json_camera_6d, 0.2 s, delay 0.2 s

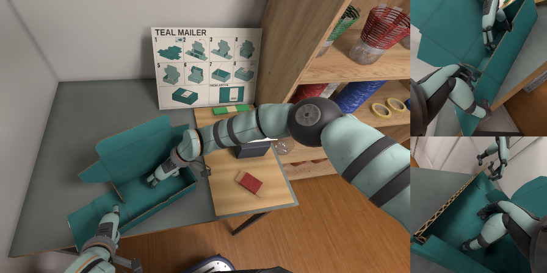R -131 142 663, -16 48 86, -88 32 -35, 67, tips 12 -1 105, 18 80 105, 3 79 105. L -235 247 550, -13 47 88, 20 88 -44, 30, tips 13 -10 91, 13 -69 91, 5 -36 62. Base. Camera 654, 11 -56 -82
{"right": {"position": [-0.131, 0.142, 0.663], "rotation": [0.445, 0.817, -0.366, -0.880, 0.323, -0.347], "gripper": 0.067, "thumb": [0.012, -0.001, 0.105], "index": [0.018, 0.080, 0.105], "middle": [0.003, 0.079, 0.105]}, "left": {"position": [-0.235, 0.247, 0.550], "rotation": [0.971, -0.117, 0.207, 0.198, 0.877, -0.437], "gripper": 0.030, "thumb": [0.013, -0.010, 0.091], "index": [0.013, -0.069, 0.091], "middle": [0.005, -0.036, 0.062]}, "base": [0.000, 0.000, 0.000]}

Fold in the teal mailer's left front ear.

{"right": {"position": [-0.130, 0.147, 0.671], "rotation": [0.447, 0.815, -0.369, -0.878, 0.321, -0.354], "gripper": 0.067, "thumb": [0.015, 0.000, 0.104], "index": [0.019, 0.079, 0.105], "middle": [0.003, 0.079, 0.105]}, "left": {"position": [-0.257, 0.203, 0.585], "rotation": [0.971, -0.117, 0.207, 0.198, 0.877, -0.437], "gripper": 0.030, "thumb": [0.013, -0.010, 0.091], "index": [0.013, -0.069, 0.091], "middle": [0.005, -0.036, 0.062]}, "base": [0.000, 0.000, 0.000]}
